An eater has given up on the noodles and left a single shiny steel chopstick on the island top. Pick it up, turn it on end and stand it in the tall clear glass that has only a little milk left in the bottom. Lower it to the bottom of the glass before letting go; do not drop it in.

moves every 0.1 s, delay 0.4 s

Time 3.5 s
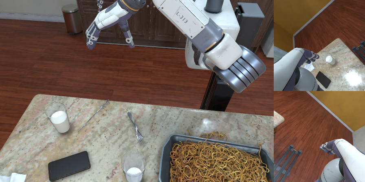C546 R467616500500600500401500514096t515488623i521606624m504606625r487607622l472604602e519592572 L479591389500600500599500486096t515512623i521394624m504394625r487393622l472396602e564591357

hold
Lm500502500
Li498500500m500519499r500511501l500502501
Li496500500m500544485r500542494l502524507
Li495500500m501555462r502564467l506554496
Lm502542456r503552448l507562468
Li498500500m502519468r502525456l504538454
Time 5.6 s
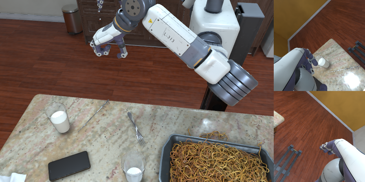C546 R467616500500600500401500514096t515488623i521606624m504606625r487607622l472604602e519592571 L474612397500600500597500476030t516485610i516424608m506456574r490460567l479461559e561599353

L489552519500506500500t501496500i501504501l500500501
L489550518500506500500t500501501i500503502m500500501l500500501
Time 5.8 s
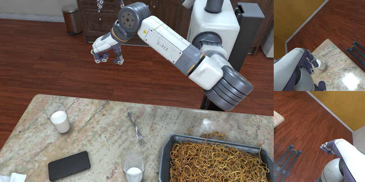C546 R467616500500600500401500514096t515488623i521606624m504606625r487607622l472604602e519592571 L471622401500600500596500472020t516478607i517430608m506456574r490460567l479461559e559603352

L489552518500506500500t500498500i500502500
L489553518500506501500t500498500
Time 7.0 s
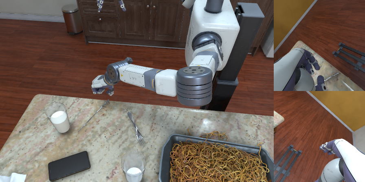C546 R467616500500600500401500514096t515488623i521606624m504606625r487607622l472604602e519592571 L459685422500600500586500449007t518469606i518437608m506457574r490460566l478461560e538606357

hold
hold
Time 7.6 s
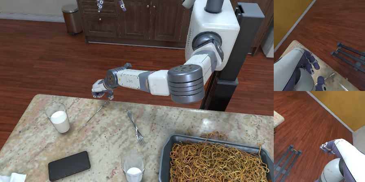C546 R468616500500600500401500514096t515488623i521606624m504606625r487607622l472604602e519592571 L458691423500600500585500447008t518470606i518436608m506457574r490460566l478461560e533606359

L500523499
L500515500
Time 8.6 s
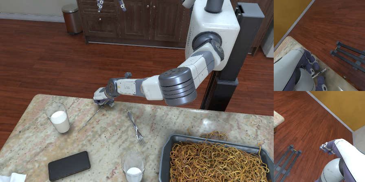C546 R468616500500600500401500514096t515488623i521606624m504606625r487607622l472604602e519592571 L458704423500600500584500446008t518470606i518437607m506457574r490460566l478461560e527610361

Li501505500
Lt500498500i501505500
Li501505500
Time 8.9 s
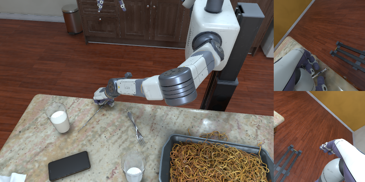C546 R468616500500600500401500514096t515488623i521606624m504606625r487607622l472604602e519592572 L458704423500600500584500446008t518470606i518437607m506457574r490460566l478461560e527610361

Lt500503500i500505500
Lt500504500i500505500
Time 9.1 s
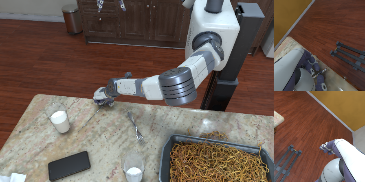C546 R467616500500600500401500514096t515488623i521606624m504606625r487607622l472604602e519592572 L458704423500600500584500446003t518466606i518439608m506457574r490460566l478461560e527610361

Li500504500
Lt500498499i500501499
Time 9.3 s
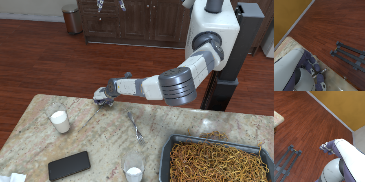C546 R467616500500600500401500514096t515488623i521606624m504606625r487607622l472604602e519592572 L458704423500600500584500446000t518465606i519442608m506457574r490460566l478461560e527610361

Lt501492497i501504497m500500498r500499498l501500498
Lt501487494i502508494m500500497r500500497
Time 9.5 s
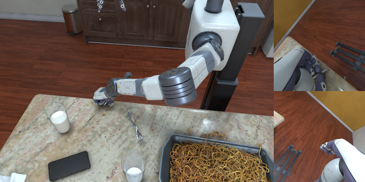C546 R468616500500600500401500514096t515488623i521606624m504606625r487607622l472604602e519592572 L458704423500600500584500446000t518466606i519445607m506457574r490460566l478461560e527610361

L500501500t501488495i502509495m500500497l501500497
Lt501489495i502510495m500500497r500500497
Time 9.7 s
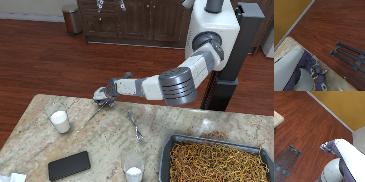C546 R467616500500600500401500514096t515488623i521606624m504606625r487607622l472604602e519592572 L458704423500600500584500446001t518468606i519447607m506457574r490460566l478461560e527610361

Lm500500497r500500497l501500497
Lt501489494i502510494m500500497r500500497
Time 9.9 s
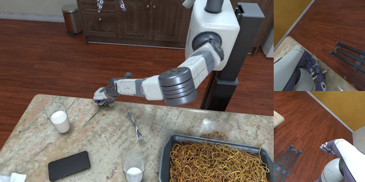C546 R467616500500600500401500514096t515488623i521606624m504606625r487607622l472604602e519592572 L458704423500600500584500446000t518464605i519447606m506457573r490460565l479461559e527610361

Lm500500497r500500497l500500498
Lm500500497r500499497l500500498
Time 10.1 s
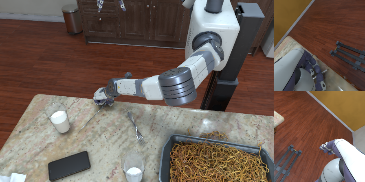C546 R468616500500600500401500514096t515488623i521606624m504606625r487607622l472604602e519592571 L458704423500600500584500446000t518464606i519447606m506456571r490460563l479461557e527610361

hold
Lm500500497r500499498l500499498
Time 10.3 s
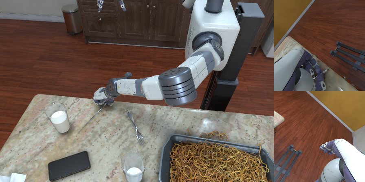C546 R468616500500600500401500514096t515488623i521606624m504606625r487607622l472604602e519592571 L458704423500600500584500446000t518464606i519448607m506456569r490460562l479461556e527610361

L500501500
L500498500
L500494500m500499498r500499498l500499499
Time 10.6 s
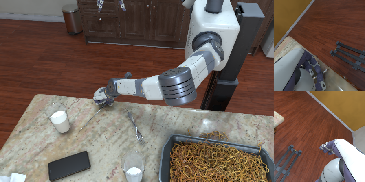C546 R468616499500600500401500514096t515488623i521606624m504606625r487607622l472604602e519592571 L458704423500600500584500446000t518464606i520448607m506456567r490460559l479461554e527610361

L500489500e506498497
L500485500
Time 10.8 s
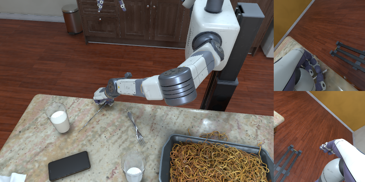C546 R468616500500600500401500514096t515488623i521606624m504606625r487607622l472604602e519592571 L458704423500600500584500446000t518464606i520448607m506456566r490459558l479460553e527610361

L500479500r499498499l500499499
L500473500
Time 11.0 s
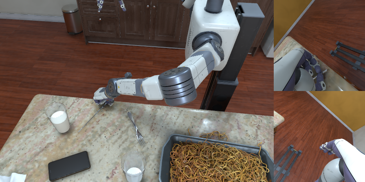C546 R467616500500600500401500514096t515488623i521606624m504606625r487607622l472604602e519592572 L458704423500600500584500446000t518464606i520448607m506456564r490459558l478460552e527610361

L500474500
L500480500
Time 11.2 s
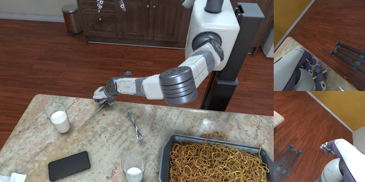C546 R467616500500600500401500514096t515488623i521606624m504606625r487607622l472604602e519592571 L458702423500600500584500446000t518464606i520448607m506456563r490458556l478459552e528610361

L500489500
hold
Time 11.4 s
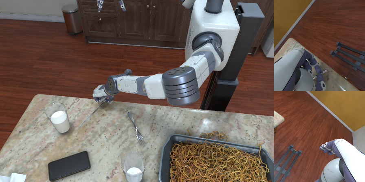C546 R467616499500600500401500514096t515488623i521606624m504606625r487607622l472604602e519592571 L458698423500600500584500446000t518464606i520448607m506455563r490458556l478459551e530608360

hold
hold
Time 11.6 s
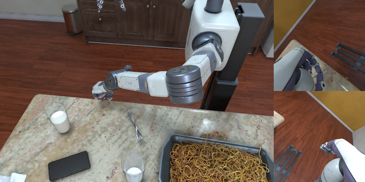C546 R467616500500600500401500514096t515488623i521606624m504606625r487607622l472604602e519592571 L458692423500600500584500446000t518464606i520448607m506455563r490457556l478458551e532607359

L500492500501498500500
L500481500501496499500
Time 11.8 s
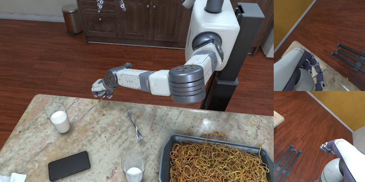C546 R468616500500600500401500514096t515488623i521606624m504606625r487607622l472604602e519592571 L458689423500600500584500446000t518464606i520448607m506455563r490457555l478458551e533606359

L500466499502494499500
L501456498503493499500
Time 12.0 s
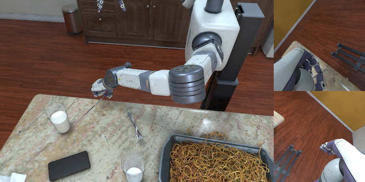C546 R467616499500600500401500514096t515488623i521606624m504606625r487607622l472604602e519592571 L458689423500600500584500446000t518464606i520448607m506455563r490457555l478458551e533606359

L501447497504491498500
L501445495504489497500
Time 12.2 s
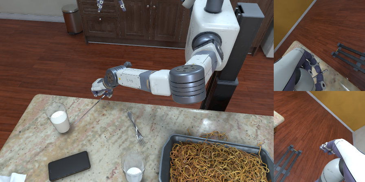C546 R467616500500600500401500514096t515488623i521606624m504606625r487607622l472604602e519592571 L458687423500600501585500448000t518464606i520448607m506455563r490457556l478458551e534606359

L500443494505488497500
L501444493505488498500
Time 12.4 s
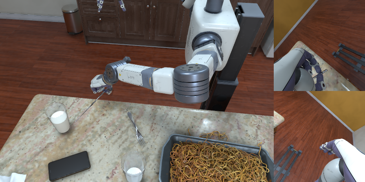C546 R467616500500600500401500514096t515488623i521606624m504606625r487607622l472604602e519592571 L458680423501600502587500451000t518464606i520448607m506455563r490457556l478458551e536605358

L502444491506488498500
L503444489506488498500
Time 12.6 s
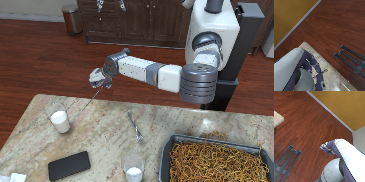C546 R467616499500600500401500514096t515488623i521606624m504606625r487607622l472604602e519592571 L459669422502600505590500457000t518464606i520448607m506455563r490457556l478458551e540603357

L503443486507487498500
L503444484507486498500
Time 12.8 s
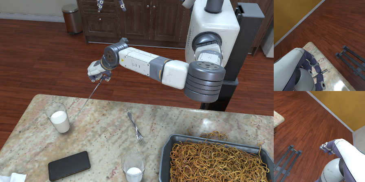C546 R467616500500600500401500514096t515488623i521606624m504606625r487607622l472604602e519592571 L459658421503600509594500465000t518464606i520448607m506455563r490457556l478458551e543601356

L504446482508485499500
L505447480508484499500
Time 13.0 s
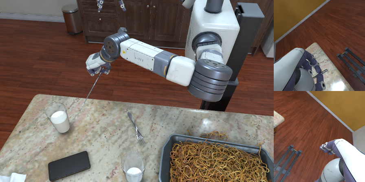C546 R467616500500600500401500514096t515488623i521606624m504606625r487607622l472604602e519592571 L459647419504599514596500473000t518464606i520448607m506455563r490457556l478458551e547599356

L507449477509484500500
L507451475509484500500
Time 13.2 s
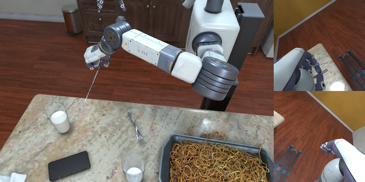C546 R467616499500600500401500514096t515488623i521606624m504606625r487607622l472604602e519592571 L460635416503598519598500482000t518464606i520448607m506455563r490457556l478458551e550598356

L507455473510484501500
L508458471510483501500
